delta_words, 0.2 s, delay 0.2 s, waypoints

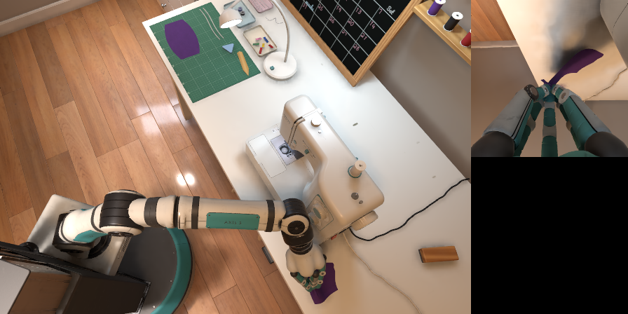R 195 949 33, 28 78 -56, 80 -51 -31, 1, tips 0 -9 148, 10 0 150, 6 11 152, -2 3 149, -10 -4 152. Camera 1023, -2 92 40, 100 2 0

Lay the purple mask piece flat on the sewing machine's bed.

R left 3 up 45 away 6 tipnear 1 tipleft 1 close 1t500509495i486501492m490484491r506491495l517506492
